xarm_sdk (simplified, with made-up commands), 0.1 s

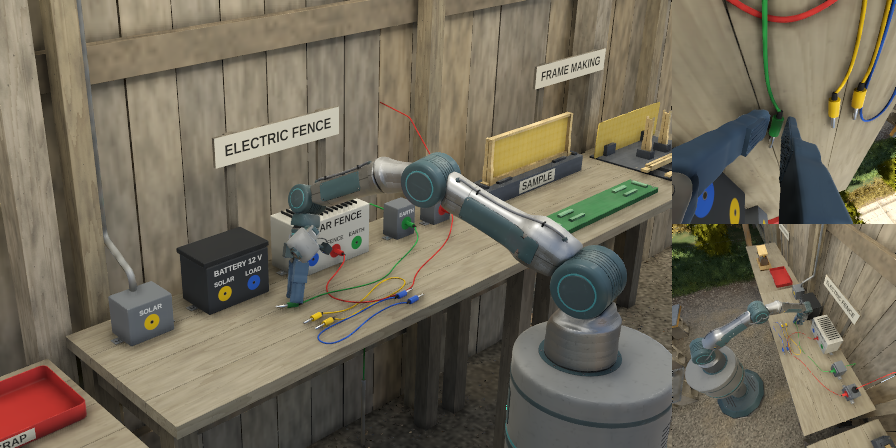R 743 -44 27, -6 39 -92, -64 69 34, 20. Base. Camera -215 1718 1111, 40 -82 -40, -90 -43 0
arm.set_servo_cartesian([743.1, -43.7, 26.9, 159.8, 12.3, -141.6])
arm.set_gripper_position(186)
base.move(0.0, 0.0, 0.0)

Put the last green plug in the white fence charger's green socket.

arm.set_servo_cartesian([742.3, -39.8, 17.4, 159.8, 12.2, -141.6])
arm.set_gripper_position(157)
base.move(0.2, -0.1, 0.0)
